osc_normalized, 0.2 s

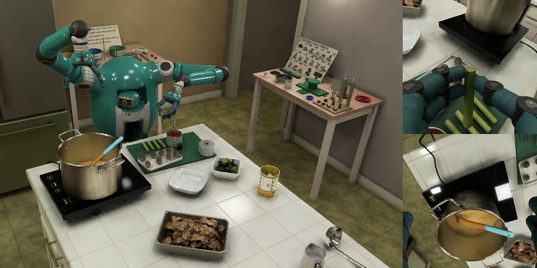R 442 -309 422, 11 -3 -99, 18 98 0, 126, tips 0 -75 146, 12 74 147, -12 74 147. L 415 64 201, 58 -69 -43, -71 -69 16, 6, tips 0 12 144, 12 -12 146, -12 -12 146. Base. Camera 2062 -615 1115, -76 42 -50, 45 89 6

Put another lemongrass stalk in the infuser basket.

[0.000, 0.000, 0.000, 0.000, 0.000, 0.000, -1.00, 0.000, 0.000, 0.000, 0.000, 0.000, 0.000, 0.000, 0.000, 0.000, -0.006, 0.087, 0.036, -0.118, -0.159, -0.120, 1.00, 0.000, 0.000, 0.000, 0.000, 0.000, 0.000, 0.000, 0.000, 0.000, 0.000, 0.000, 0.000]
